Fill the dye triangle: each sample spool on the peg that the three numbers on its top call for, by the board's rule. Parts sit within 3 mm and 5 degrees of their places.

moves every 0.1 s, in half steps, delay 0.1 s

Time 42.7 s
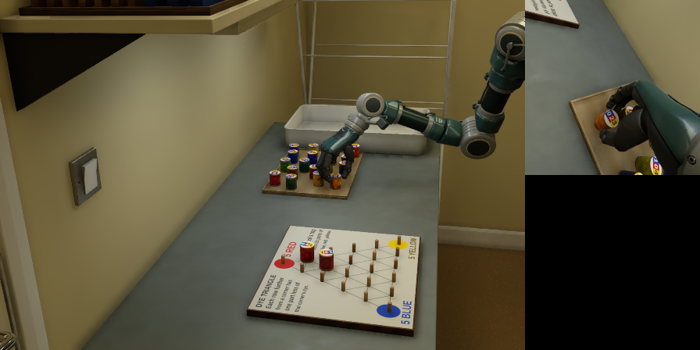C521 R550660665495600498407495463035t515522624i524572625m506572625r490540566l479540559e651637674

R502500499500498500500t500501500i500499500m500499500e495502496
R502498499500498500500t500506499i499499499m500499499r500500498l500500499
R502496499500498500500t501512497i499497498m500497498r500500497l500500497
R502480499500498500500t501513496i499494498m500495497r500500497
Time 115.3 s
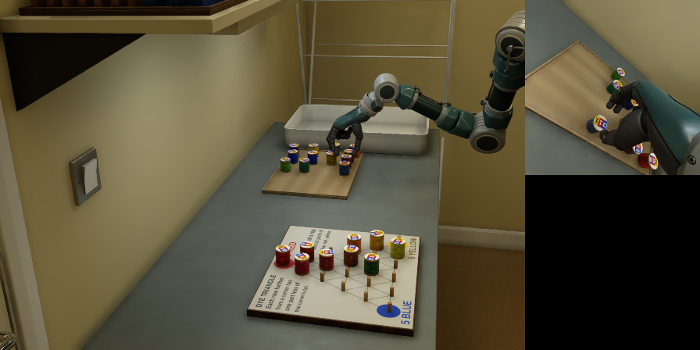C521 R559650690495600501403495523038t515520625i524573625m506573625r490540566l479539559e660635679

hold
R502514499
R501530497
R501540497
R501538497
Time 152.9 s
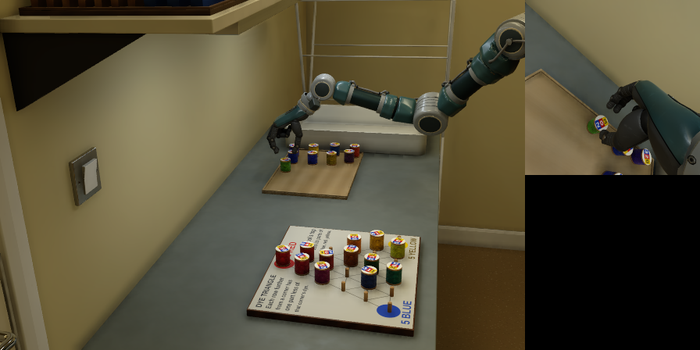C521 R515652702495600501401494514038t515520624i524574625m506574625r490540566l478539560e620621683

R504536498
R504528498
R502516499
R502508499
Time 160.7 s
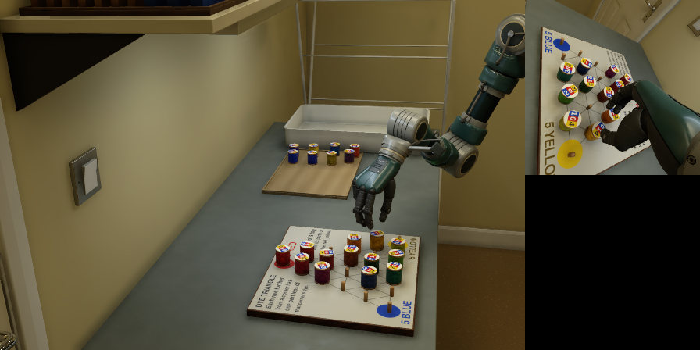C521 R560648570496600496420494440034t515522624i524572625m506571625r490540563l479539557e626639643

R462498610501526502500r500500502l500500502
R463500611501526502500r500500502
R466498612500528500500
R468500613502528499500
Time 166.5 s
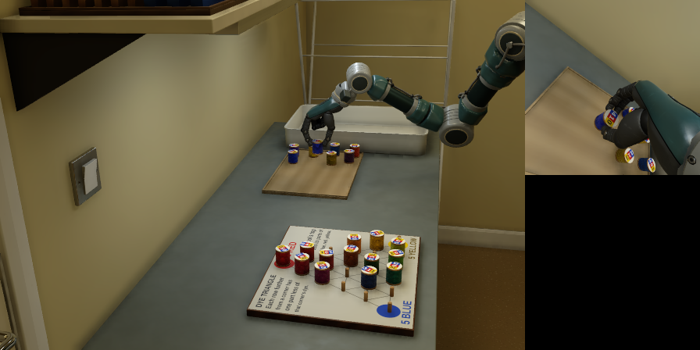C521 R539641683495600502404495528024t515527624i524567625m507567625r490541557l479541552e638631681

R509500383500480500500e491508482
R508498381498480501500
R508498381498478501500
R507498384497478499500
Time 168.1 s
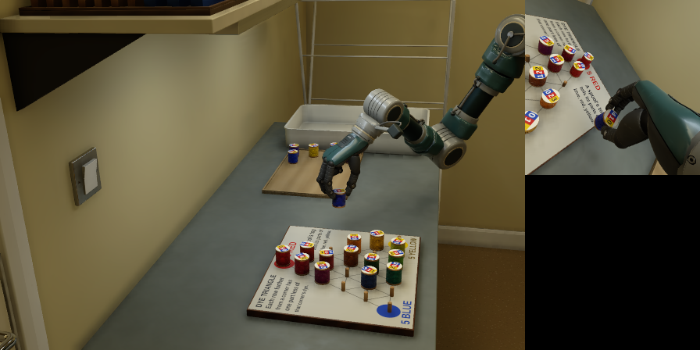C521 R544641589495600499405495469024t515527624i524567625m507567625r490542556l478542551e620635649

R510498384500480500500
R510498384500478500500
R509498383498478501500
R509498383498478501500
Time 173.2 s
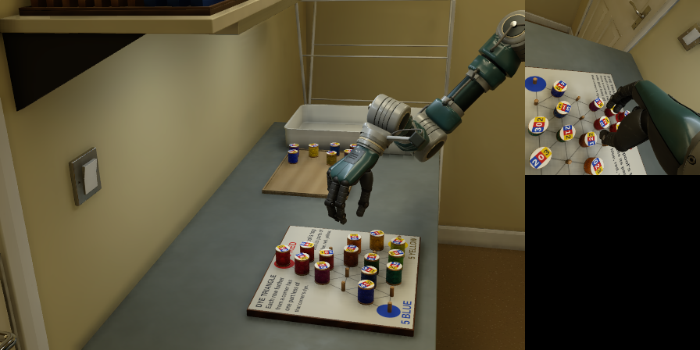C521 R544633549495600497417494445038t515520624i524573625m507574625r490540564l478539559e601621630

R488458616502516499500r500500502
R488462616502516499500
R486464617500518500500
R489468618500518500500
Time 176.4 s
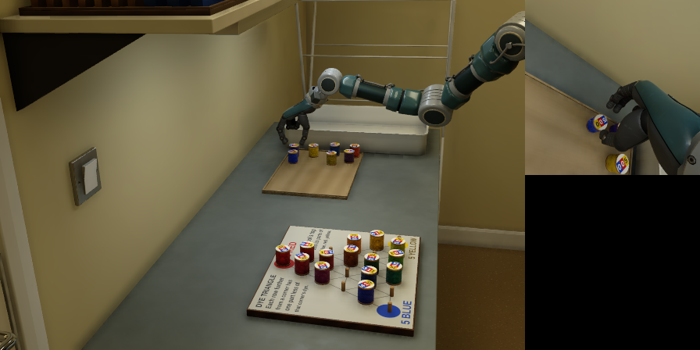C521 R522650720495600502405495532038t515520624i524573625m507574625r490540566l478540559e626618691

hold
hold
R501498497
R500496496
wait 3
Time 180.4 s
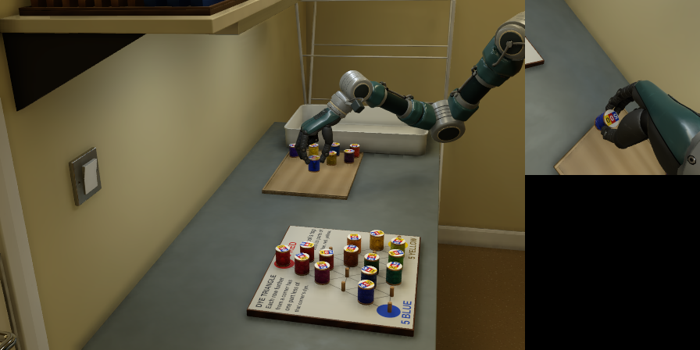C521 R534641648494600500401494487024t515527624i523567625m506566625r490543556l478542551e630627682

R523500383498484501500
R523500383500484500500
R523498383500482500500
R522496381500482500500
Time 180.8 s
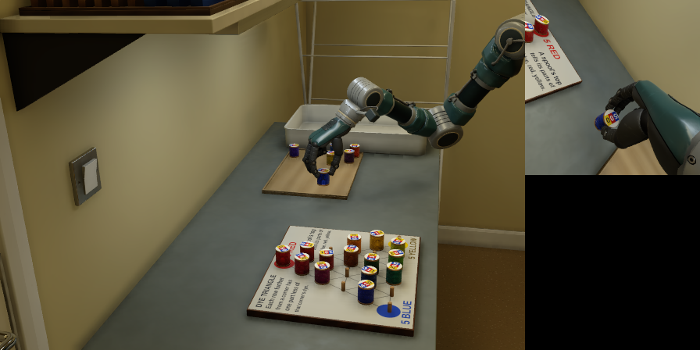C521 R538641624495600499403495475024t515527624i523567625m506566625r490543556l478542551e626629675

R523498383498482501500
R523498383498482501500
R523500383500482500500
R522498381500482500500
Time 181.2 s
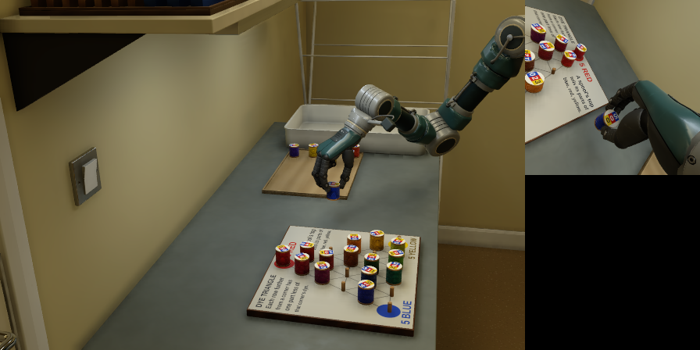C521 R542641601495600498407494463024t515527624i523567625m506566625r490543556l478542551e620631665

R522498381500482500500
R523498383497482499500
R524498382498482501500
R524498382498482501500t499513496
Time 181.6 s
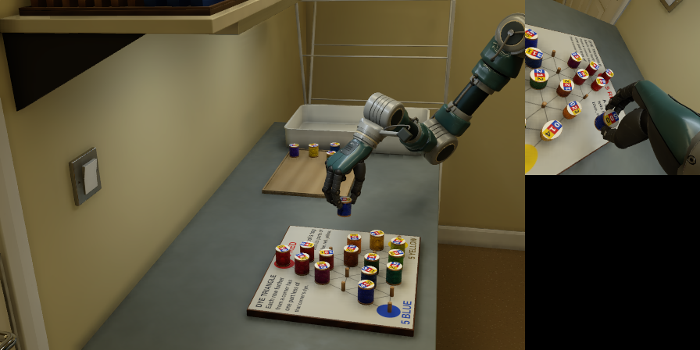C521 R546641577496600498412495452024t515527624i523567625m506566625r490543556l478542551e614631651

R523498383500482500500
R523498383500482500500
R523498383500482500500
R523498383498482501500
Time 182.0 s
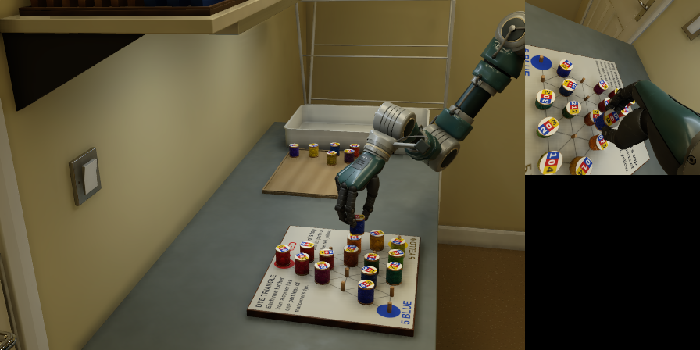C521 R550641553496600498419495442024t514527624i523567625m506567625r490543556l478542551e611630634

R523498383498484501500
R523498383498484501500
R523498383498482501500
R523498384498482501500e478454431
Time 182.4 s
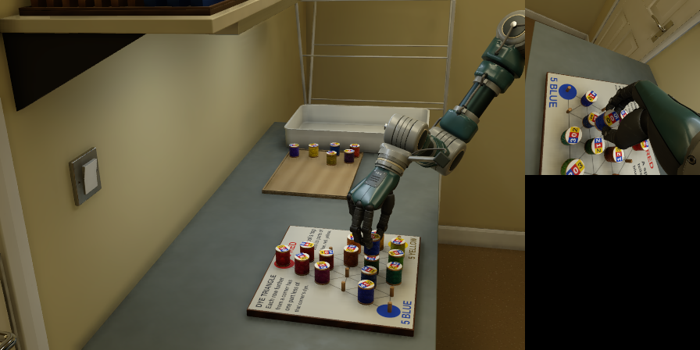C521 R554641529496600497426495433024t514527624i523567625m506567625r490543556l478542551e610626617

R521500392500482500500e465444446
R516500409500484500500e462442457
R513502435498486501500t502513497e473454469
R509502457498490501500e486470478
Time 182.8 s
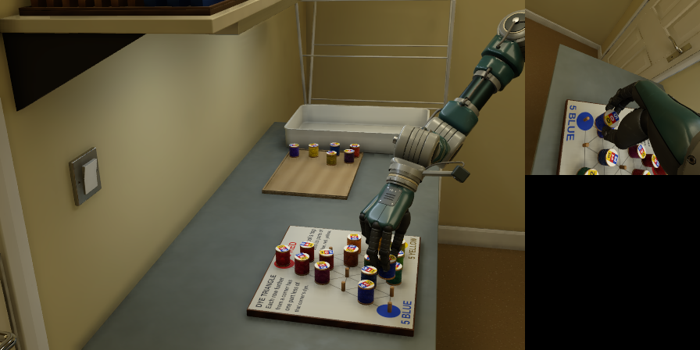C521 R558641509497600497435496424024t514527624i523567625m506567625r490543556l478542551e605616605

R506504481
hold
hold
R503498501
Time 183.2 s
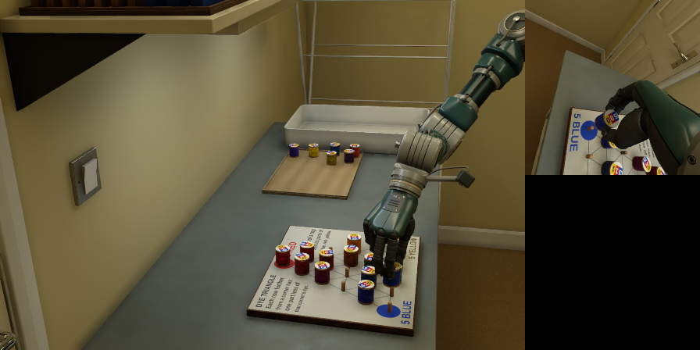C521 R559642505496600496438495422024t515527624i523567625m506566625r490543556l478542551e603613602

hold
hold
hold
R504498503
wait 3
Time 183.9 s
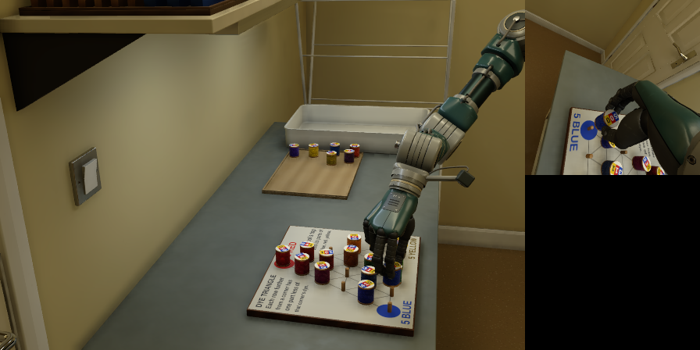C521 R559642505496600496438495422024t515527624i523567625m506566625r490543556l478542551e603613602

R504520500
R502538499
R503550501
R502542499
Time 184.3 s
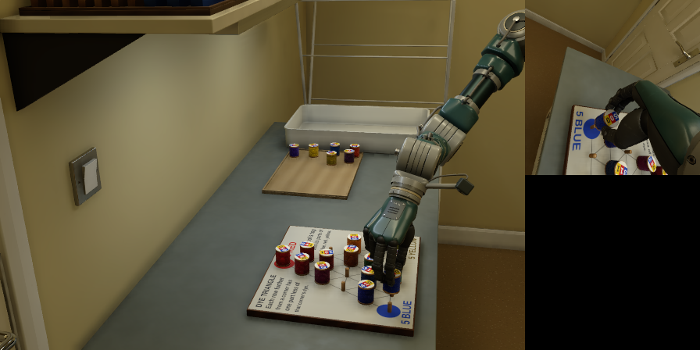C521 R559647505497600496438495422024t515527624i523567625m506566625r490543556l478542551e604614603

R504538500
R504532500
R504528500
R503524501
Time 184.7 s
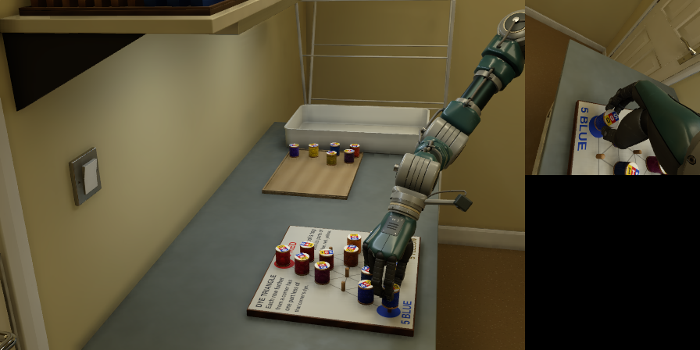C521 R559655505497600496438495422024t515527624i523567625m506566625r490543556l478542551e606616603

R503518501
R503512501
hold
hold
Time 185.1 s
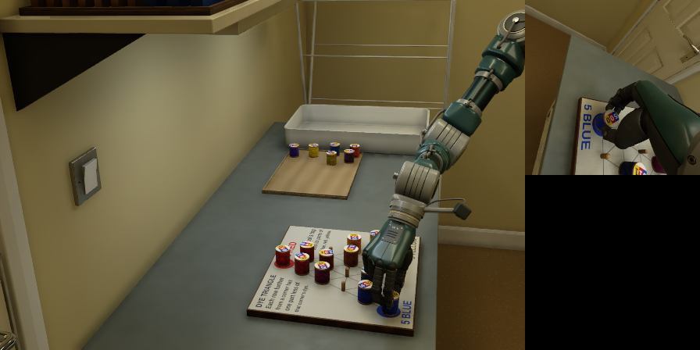C521 R559658505496600496438495422024t515527624i523567625m506566625r490543556l478542551e607617603

hold
Rt500506499i500496499m500497499
Rt501500500i500499500m500499500
R503500501500502500500t500499500i500501500m500501500
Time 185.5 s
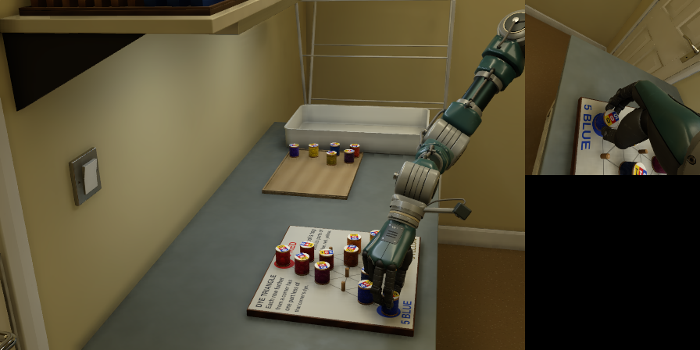C521 R559658505496600496438495422025t515526624i524567625m506567625r490543556l478542551e607617603

R504498500t500499500i500502500m500502500
R504480500500502500500t500499500i500503500m500503500
R502460504500502500500t500498500i500503500m500503500
R495438525500508500500t500495500i500505500m500505500r500498503l500498502
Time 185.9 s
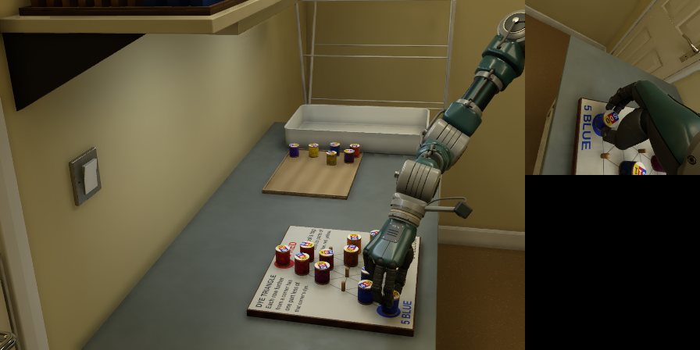C521 R559656505497600496437495423030t515524624i524570626m506569626r490543556l478542551e607617603

R491428552500516500500t500496500r500497504l500499503
R487430579500520500500i500502500r500498506l501498505
R484440596500520500500r500500504l500500503
R480448605500520500500r500500503l500500503
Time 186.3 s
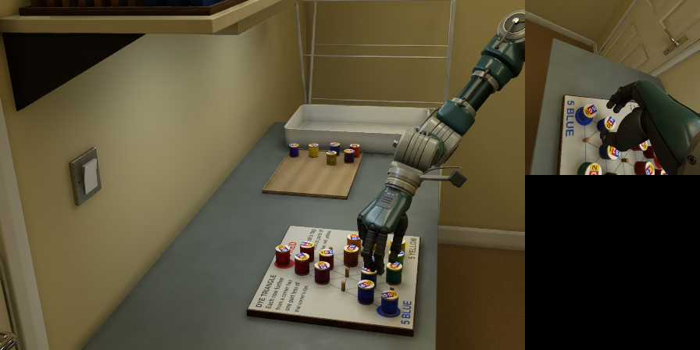C521 R557643516496600496429495430038t514520624i524574626m506574626r490540561l478540556e604617609

R481452607500520500500r500500502l500500502
R482454608502520499500r500500502e481502573
R484456608502520499500r500500502e482498574
R483458610502522499500r500500502l500499501
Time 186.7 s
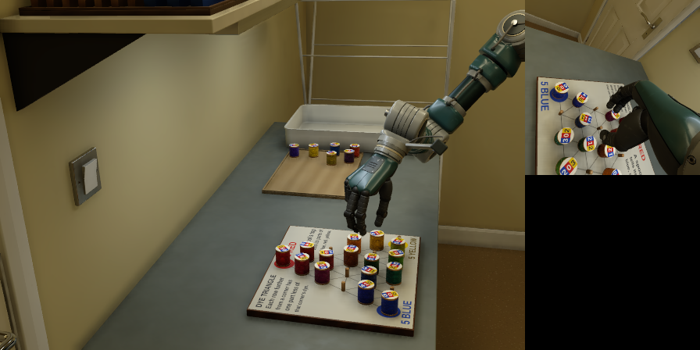C521 R552634538496600496420494440038t514520624i524574626m506574626r490540564l478540558e600620624

R483460610502522499500
R485462611502520499500
R485464611500520500500l501500501
R486468613500520500500
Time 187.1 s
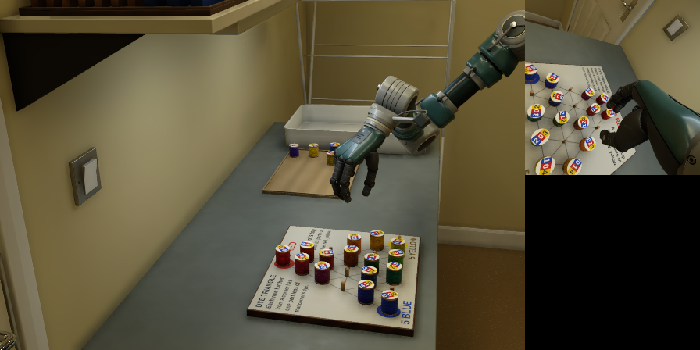C521 R548626560495600497412495452038t514520624i524574626m506574626r490540566l478539559e598619639

R487470615502520499500
R490474616502520499500
R492476615502520499500
R494482615501520502500
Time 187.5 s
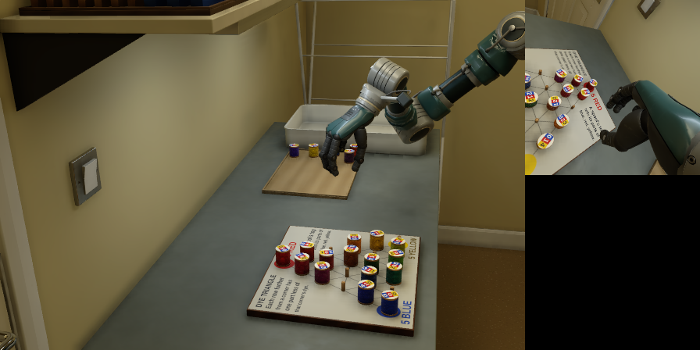C521 R545620583495600498406495465038t514520624i524574626m506574626r490540566l479539560e599618654

R494486615501520502500
R497492616502520499500
R498494618502522499500
R502500616502522499500
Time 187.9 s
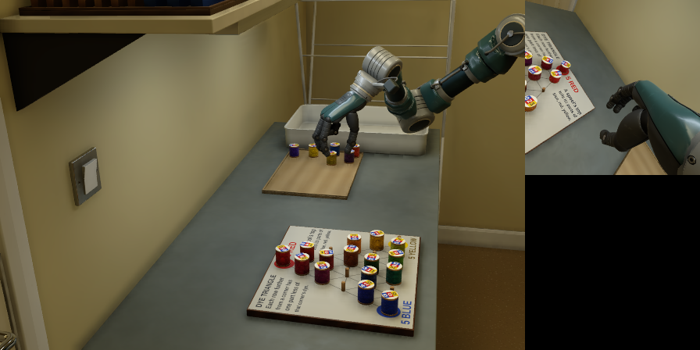C521 R543618606495600499402495478038t514520624i524574626m506574626r490540566l479539560e604616671

R502504618500520500500
R504510617500520500500
R506516616500520500500
R508520615503520501500
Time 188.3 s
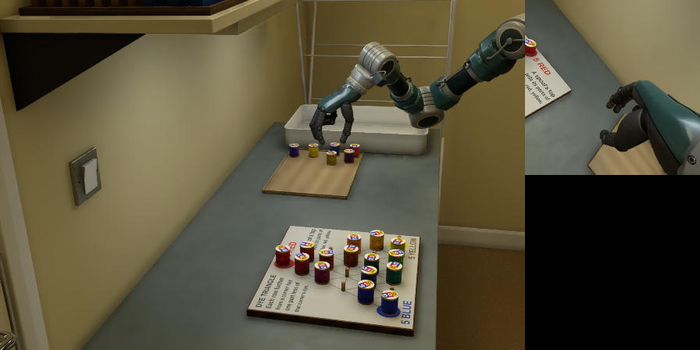C521 R543619630495600499400495493038t514520624i524574626m506574626r490540566l479539560e615617683

R510524614502520499500
R511526613502522499500
R513530613500522500500
R512534611503520501500
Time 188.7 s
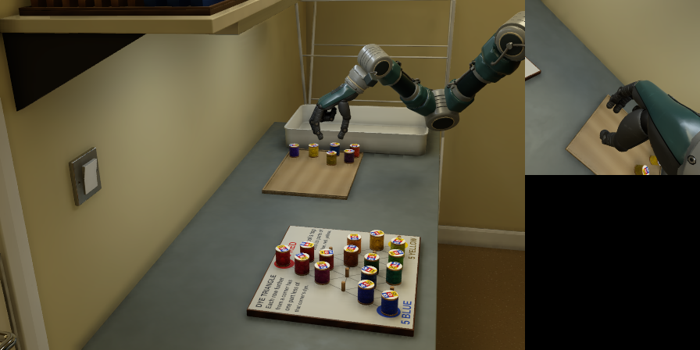C521 R544624653495600500400495507038t514520624i524574626m506574626r490540566l479539560e628621689

R514536610503520501500
R514538610503520501500
R516540609500520500500
R518542608500520500500e550504510
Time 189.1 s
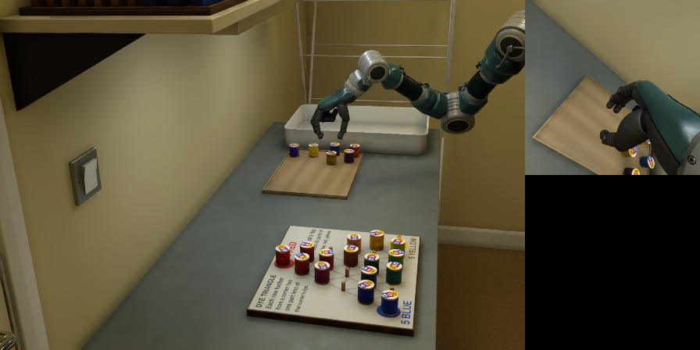C521 R546632675495600501402495521038t514520624i524574626m506574626r490540566l479539560e641624692

R518544605500520500500
R518546605500522500500
R518546604503522501500
R515544594503520501500
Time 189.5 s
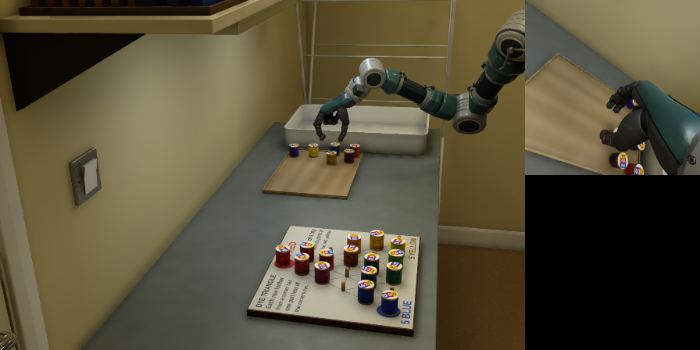C521 R549641697495600501406495535038t514520624i524574626m506574626r490540566l479539560e650625693

R514542579503520501500
R511536555500516500500
R507526535500512500500
R503514514
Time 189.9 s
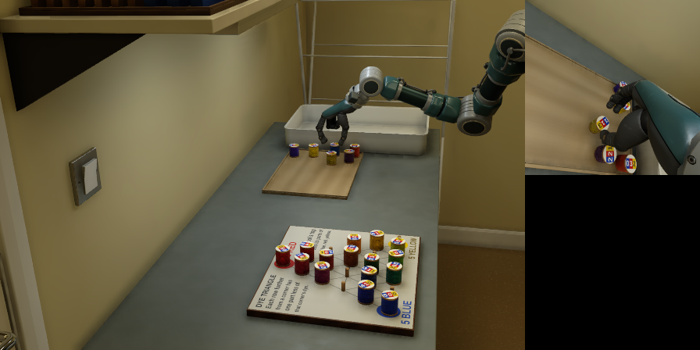C521 R552649712495600502411495546038t514520624i524574626m506574626r490540566l479539560e655626692

hold
hold
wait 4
R498498496
hold
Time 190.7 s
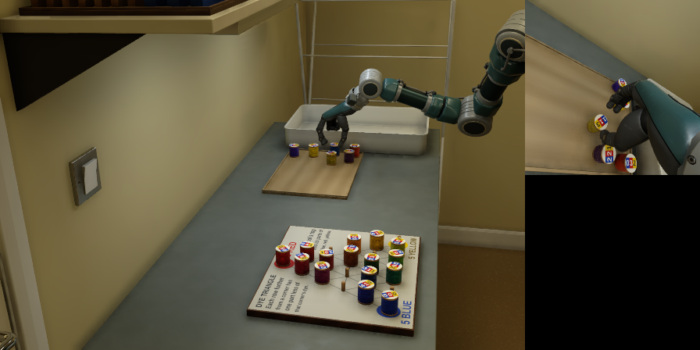C521 R552650713495600502412495547038t514520624i524574626m506574626r490540566l479539560e655627692

R500500496500502500500
R501500497
hold
R502500499
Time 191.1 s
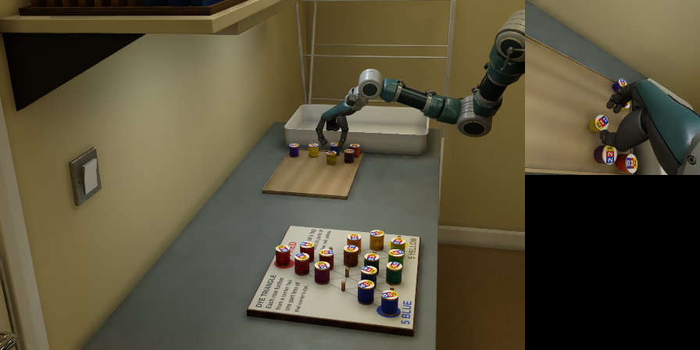C521 R551650713496600502412495548038t514520624i524574626m506574626r490540566l479539560e654627691

R502516499
R501532502
R500540500
R500536500
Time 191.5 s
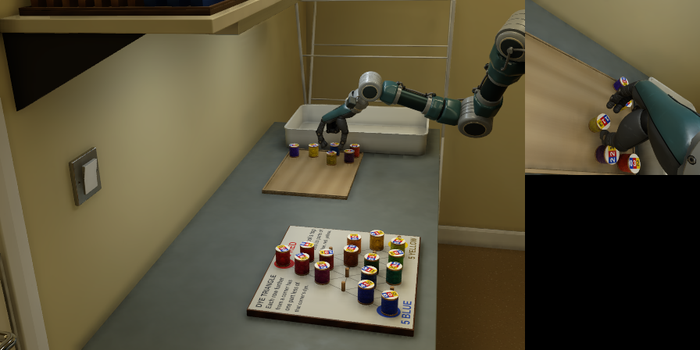C521 R551653713496600502412495548038t514520624i524574626m506574626r490540566l479539560e655628691

R501528497
R502520499
hold
hold
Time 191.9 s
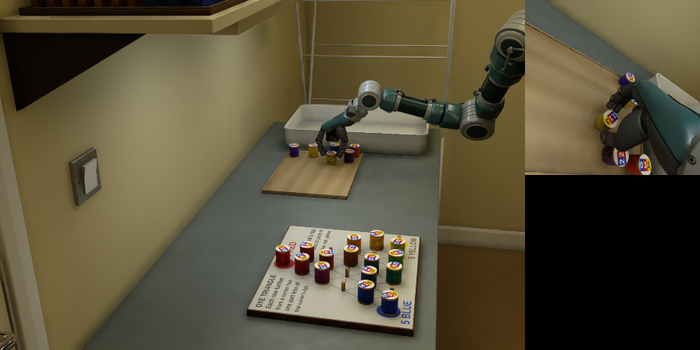C521 R551659713496600502412495548038t514520624i524574626m506574626r490540566l479539560e656629689

R501498497
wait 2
R501500497500498500500t501505500i500494500m500494500
Rt501511500i500488500m500488500
R502498499500498500500t500508500i500491500m500492500
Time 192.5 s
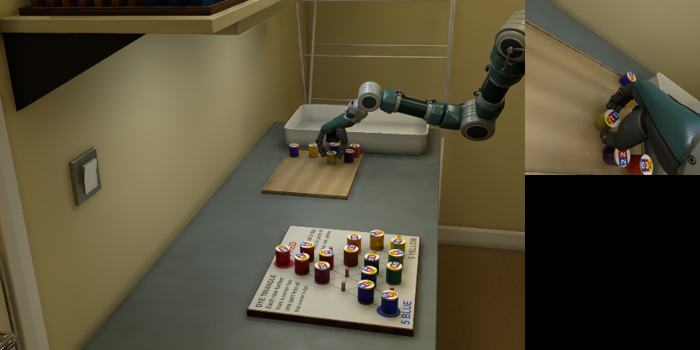C521 R551660713496600502412495547032t515523624i524570626m506570626r490540566l479539560e656629689

R502498499500498500500t500504499i500498499m500498499l500500499
Rt501510497i499498498m500498497r500500497l500500498
R499496498501498502500t502515496i499495498m500495497l500500497
R501478497t501513497r500500497
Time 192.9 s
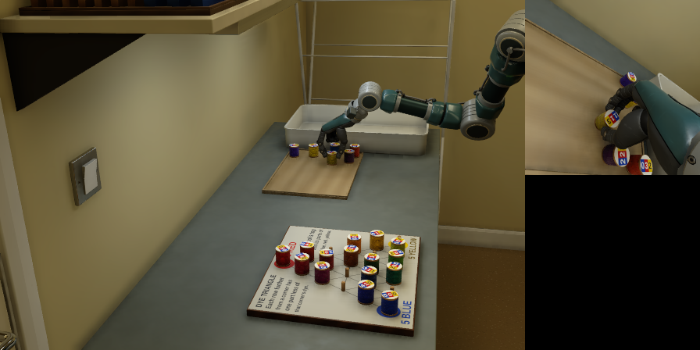C521 R551660713496600502411495546026t515526624i524567625m506568625r490540564l479539558e656629689

R501458497500496500500t501513497i499493498m499493498r500500497l501501498
R501430493500488500500r500500497l501501498
R496414479500480500500r500500497l501501498
R490422446500474500500r500500497l500500498
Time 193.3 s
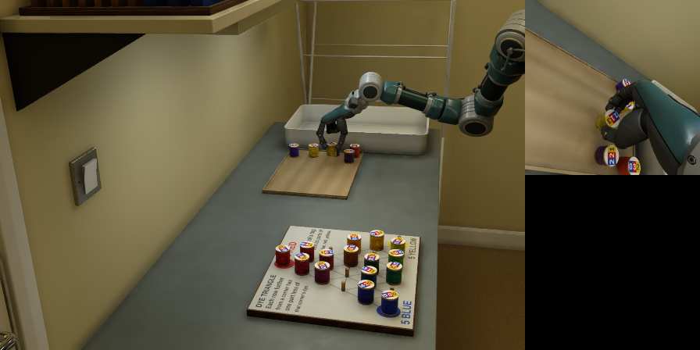C521 R551650713495600502409494541025t515527624i524567625m506567625r490540561l479540555e656627692

R483446410500472500500e477484516
R479474385500472500500r500501497l500500498
R480490378502472499500
R481498377500474500500
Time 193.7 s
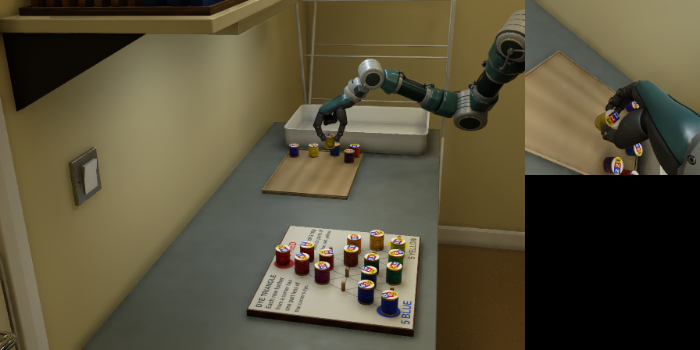C521 R548641695495600502403494523025t515527624i524567625m506567625r490541557l479541553e652623695

R482500379500474500500r499501499l500501499
R484500378498472501500
R486498377498472501500
R490498377499472498500r500502499
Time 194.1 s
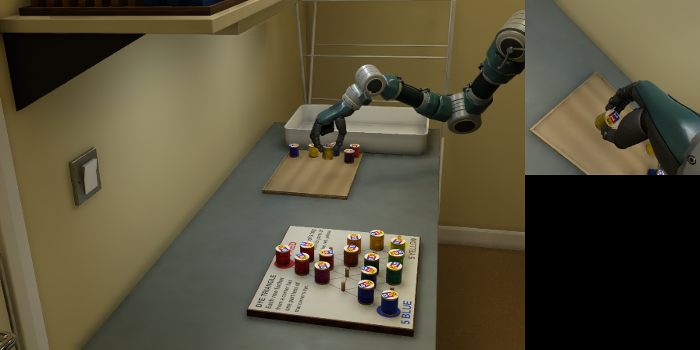C521 R544641671494600501400494505025t515527624i524567625m506567625r490542556l478542551e646625693

R493498378500472500500
R496500378500472500500
R497498377498474501500
R502498377498474501500
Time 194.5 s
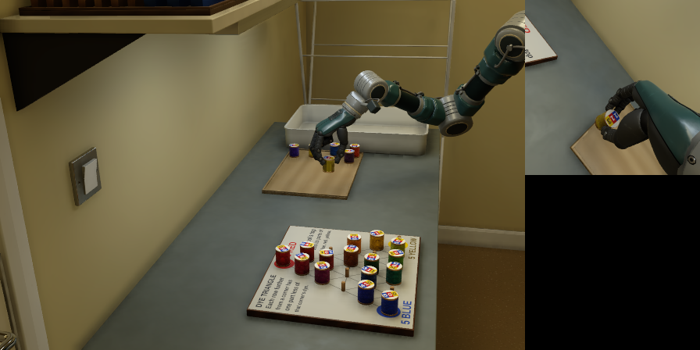C521 R543641646495600500401495486025t515527624i524567625m506567625r490543556l478542551e637625689

R506498377498472501500
R511498377500472500500
R514498378500472500500
R518498378498474501500
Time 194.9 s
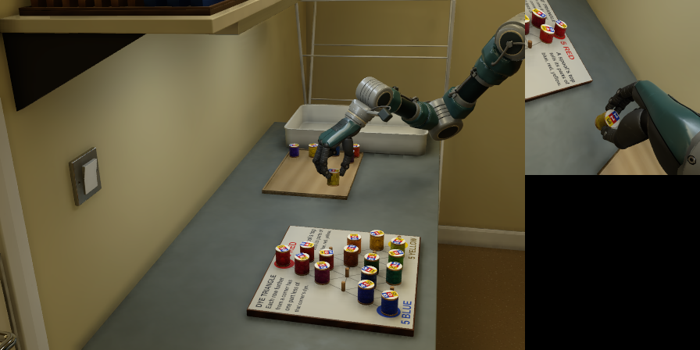C521 R544641622495600499406495468025t515527624i524567625m506567625r490543556l478542551e628626683

R521500379497474499500
R526500381497472499500
R527498382500472500500
R529498382500472500500
